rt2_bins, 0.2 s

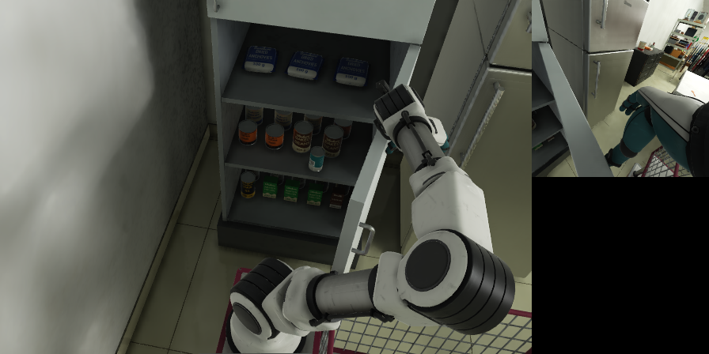R 17 -480 1137, 12 -28 -95, -91 -40 0, 85, tips 15 -3 124, 21 97 126, 4 97 126, -13 98 122. Camera 223 334 1880, 10 -66 -75, -98 -18 3

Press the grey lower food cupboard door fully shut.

0 146 127 128 122 124 117 27 128 128 128 128 128 128 128 128 128 128 128 128
